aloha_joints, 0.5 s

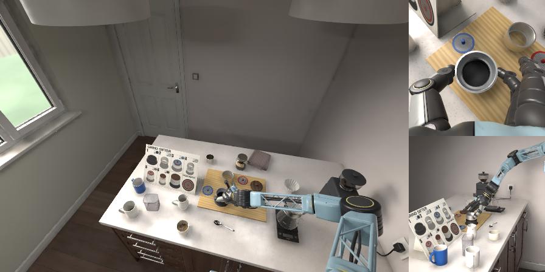R joints 41 102 58 110 26 -39 -27, 708 226 90, 49 42 -76, 65 -76 0, 86, tips 0 -57 176, 30 97 176, 0 53 178, -30 97 176. Torso joints 904. Base. Camera 24 219 1156, 76 15 -64, 19 -98 0
[0.707, 1.780, 1.014, 1.926, 0.458, -0.680, -0.465, 0.56, 0.000, -0.057, 0.176, 0.030, 0.097, 0.176, 0.000, 0.053, 0.178, -0.030, 0.097, 0.176, 0.904, 0.000, 0.000, 0.000]

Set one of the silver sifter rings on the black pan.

[0.705, 1.803, 1.001, 1.906, 0.433, -0.671, -0.461, 0.47, 0.000, -0.049, 0.176, 0.030, 0.097, 0.176, 0.000, 0.040, 0.177, -0.030, 0.097, 0.176, 0.904, 0.000, 0.000, 0.000]
